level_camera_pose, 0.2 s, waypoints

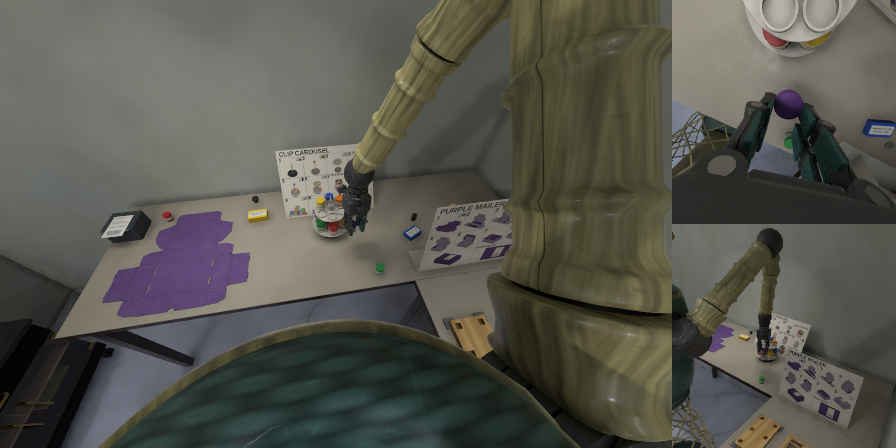R 66 617 520, 0 100 -1, 92 0 39, 33. Base. Camera 781, 0 76 65, 100 0 0
R516654380500600499592500539033 B500500500

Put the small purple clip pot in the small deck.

R506650387500600500596500529029
